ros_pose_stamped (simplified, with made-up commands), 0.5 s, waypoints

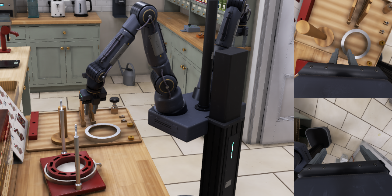R 182 -567 1166, 0 0 -100, 0 -100 0, 110. L 211 514 1016, 35 -8 -93, -23 -97 -1, 28. Base. Camera -1135 1437 1704, 68 -64 -36, -68 -73 3
right_pose: {position: {x: 0.1818, y: -0.5669, z: 1.1662}, orientation: {x: -1.000, y: 0.000, z: 0.001, w: 0.000}}
right_gripper: {position: 0.1100}
left_pose: {position: {x: 0.2109, y: 0.5137, z: 1.0156}, orientation: {x: 0.976, y: -0.113, z: 0.183, w: 0.018}}
left_gripper: {position: 0.0283}
base: {forward: 0.0000, left: 0.0000, turn_left: 0.000}

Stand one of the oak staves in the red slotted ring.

right_pose: {position: {x: 0.1822, y: -0.5670, z: 1.1661}, orientation: {x: -1.000, y: 0.000, z: 0.000, w: 0.001}}
left_pose: {position: {x: 0.3508, y: 0.4020, z: 1.0288}, orientation: {x: 0.927, y: -0.247, z: 0.271, w: 0.071}}
